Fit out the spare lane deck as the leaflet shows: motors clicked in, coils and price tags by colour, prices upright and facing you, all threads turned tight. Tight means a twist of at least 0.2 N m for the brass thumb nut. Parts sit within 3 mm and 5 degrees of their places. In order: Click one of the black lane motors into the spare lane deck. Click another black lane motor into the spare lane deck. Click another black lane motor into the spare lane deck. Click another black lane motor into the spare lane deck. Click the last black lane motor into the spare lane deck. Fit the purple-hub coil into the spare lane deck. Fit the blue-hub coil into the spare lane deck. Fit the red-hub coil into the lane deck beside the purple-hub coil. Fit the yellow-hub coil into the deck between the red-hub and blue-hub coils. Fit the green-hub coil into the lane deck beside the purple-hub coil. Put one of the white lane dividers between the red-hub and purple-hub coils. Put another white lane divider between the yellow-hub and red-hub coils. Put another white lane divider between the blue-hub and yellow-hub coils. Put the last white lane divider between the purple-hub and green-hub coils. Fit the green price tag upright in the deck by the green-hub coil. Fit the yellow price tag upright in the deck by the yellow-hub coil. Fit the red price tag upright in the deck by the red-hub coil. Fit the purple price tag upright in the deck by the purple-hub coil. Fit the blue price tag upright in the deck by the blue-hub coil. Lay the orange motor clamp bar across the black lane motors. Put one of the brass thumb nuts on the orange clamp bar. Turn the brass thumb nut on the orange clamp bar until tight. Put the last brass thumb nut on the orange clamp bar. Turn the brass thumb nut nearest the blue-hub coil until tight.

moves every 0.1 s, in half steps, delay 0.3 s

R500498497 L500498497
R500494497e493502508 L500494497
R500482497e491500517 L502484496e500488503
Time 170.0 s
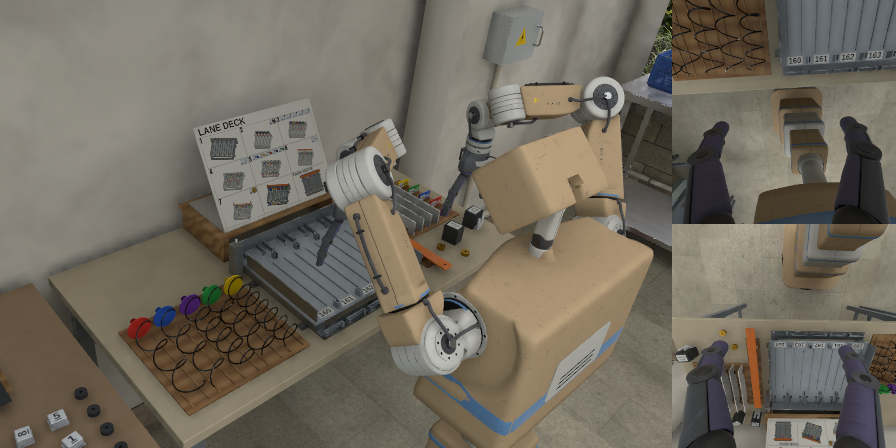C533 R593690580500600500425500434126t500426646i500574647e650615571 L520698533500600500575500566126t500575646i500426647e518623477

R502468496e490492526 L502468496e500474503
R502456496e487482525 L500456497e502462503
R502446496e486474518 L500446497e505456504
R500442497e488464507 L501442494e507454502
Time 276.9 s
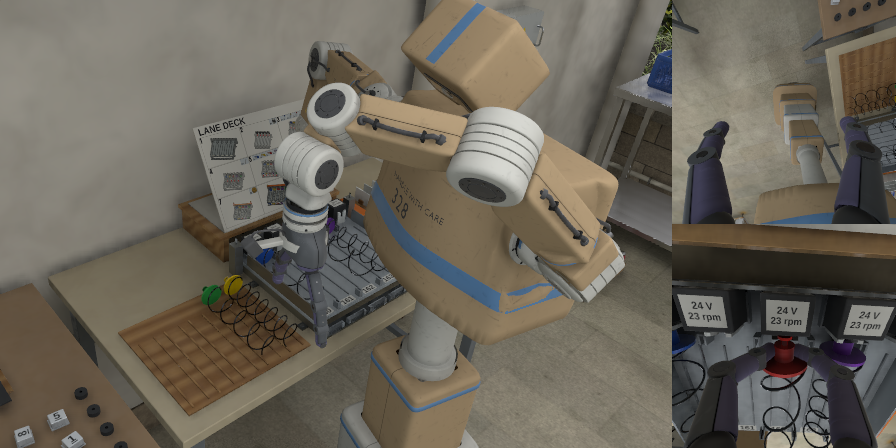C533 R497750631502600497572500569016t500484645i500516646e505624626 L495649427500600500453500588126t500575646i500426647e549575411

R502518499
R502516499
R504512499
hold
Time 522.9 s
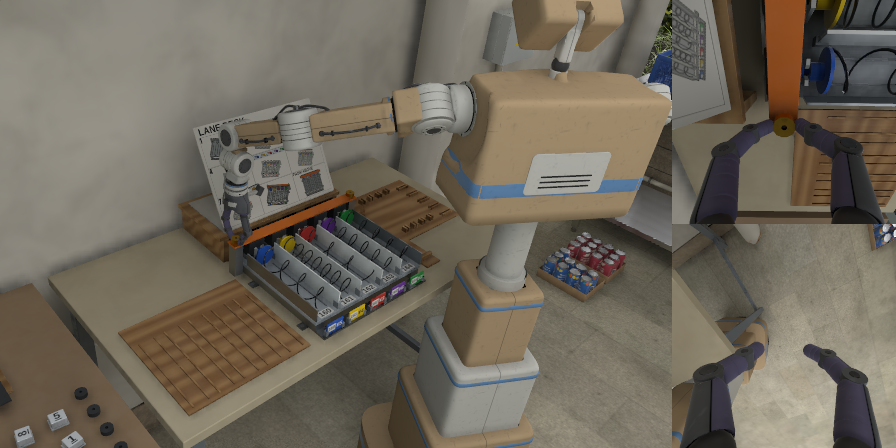C533 R701727714500600500597500524046t500469645i500531646e701669658 L451744601500600500555500416021t500519645i500482646e490647575

L506496498500622500500
L506496498498622501500
L506494498498622501500
L503494498500624500500
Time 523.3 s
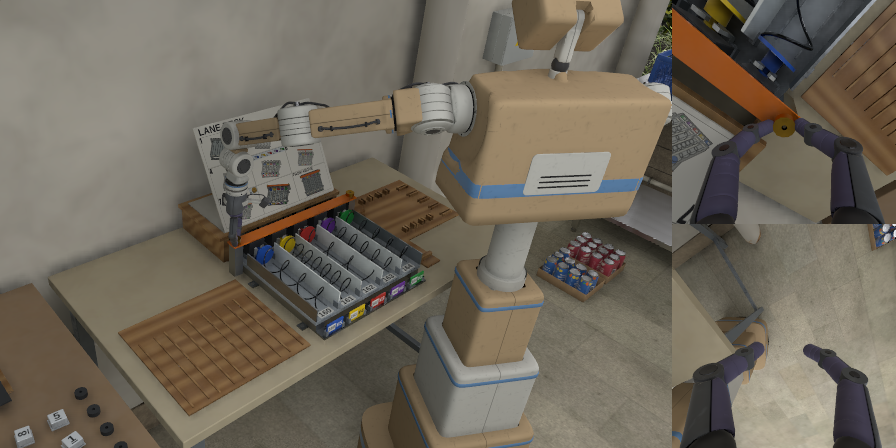C533 R701727714500600500597500524046t500469645i500531646e701669658 L451744601500600500472500404021t500519645i500482646e490645575

L503496498500620500500
L503496498500622500500
L505496496500622500500
L504496499500622500500
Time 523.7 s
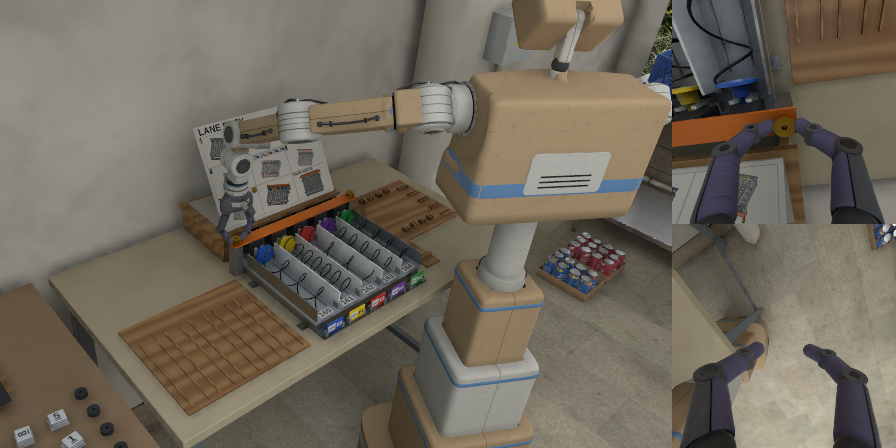C533 R701727714500600500597500524046t500469645i500531646e701669658 L451744601500600500409500458021t500519645i500482646e489643575

L504496499500620500500
L504496499501622502500
L504494499501620502500
L504496499500622500500
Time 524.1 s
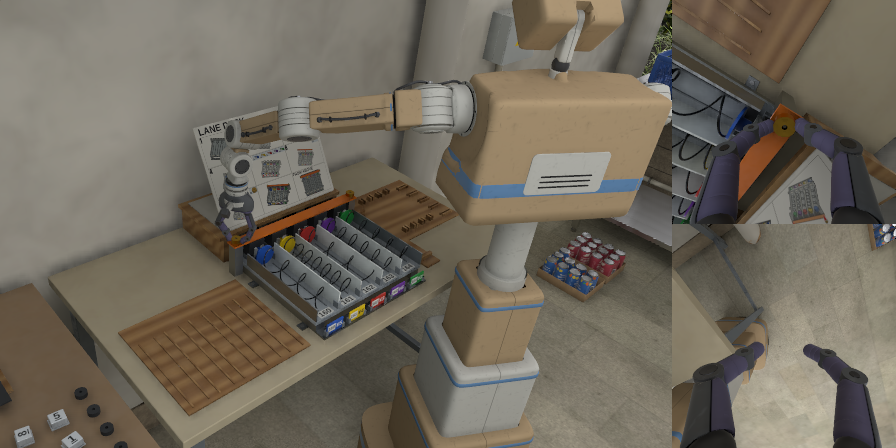C533 R701727714500600500597500524046t500469645i500531646e701669658 L451744601500600500409500542021t500519645i500482646e489642576

L504496499500622500500
L504496499500620500500e500486513
L504496499500622500500
L504494499500614500500
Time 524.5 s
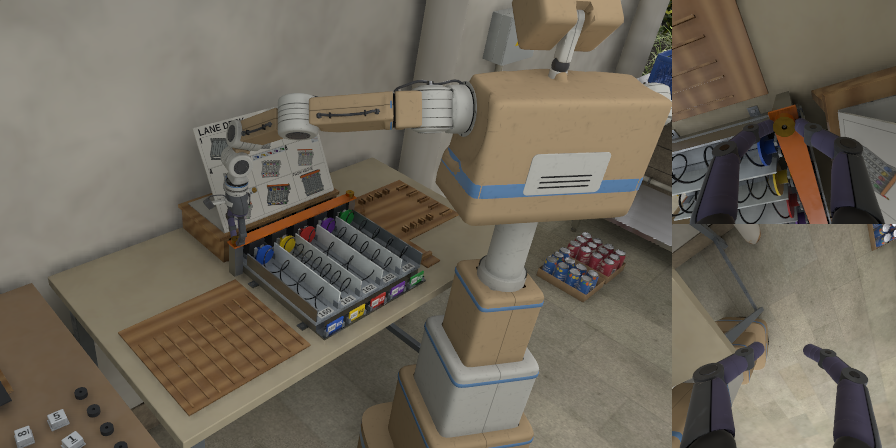C533 R701727714500600500597500524046t500469645i500531646e701669658 L451744601500600500482500598021t500519645i500482646e489640576

L504496499501572502500
L504496499501528502500
hold
L504496499500500500500
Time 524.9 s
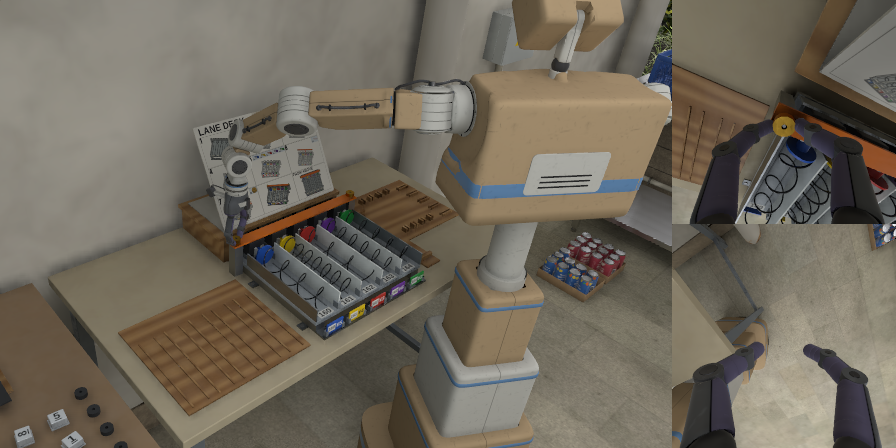C533 R701727714500600500597500524046t500469645i500531646e701669658 L451744601500600500544500590021t500519645i500482646e488638577

Lt500491496i500514495
L504496499500494500500t500497499i500505499
L504494499500480500500t500501500i500499500
L504494499500442500500t500503500i500497500
L503496498500404500500t500505500i500497499
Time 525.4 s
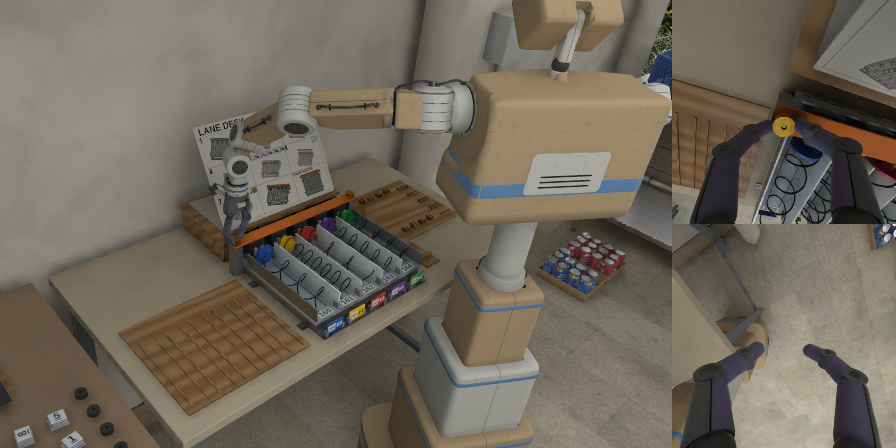C533 R701727714500600500597500524046t500469645i500531646e701669658 L451744601500600500545500589021t500519645i500481646e488637577

L503496498500380500500
L503496498500378500500t500502500i500498500
L503496498501378502500
L503496498501378502500
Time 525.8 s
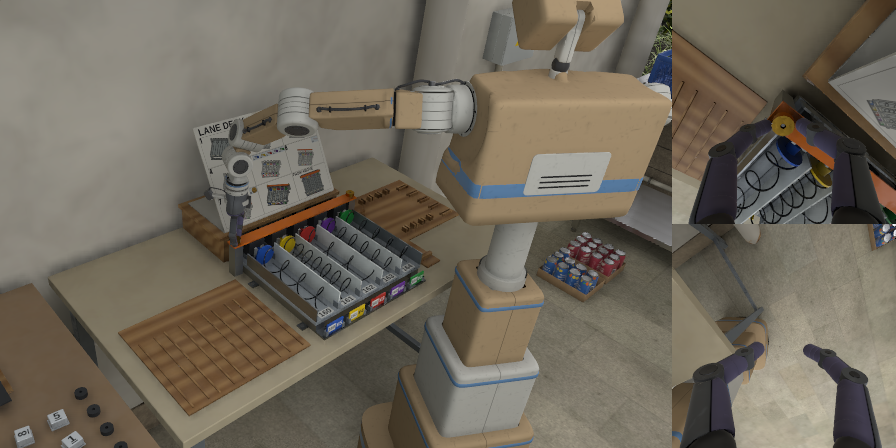C533 R701727714500600500597500524046t500469645i500531646e701669658 L451744602500600500487500599029t500524645i500478646e489639577

L503496498500378500500t500501500i500499500
L502496496500384500500t500501501
L503496498500424500500
hold
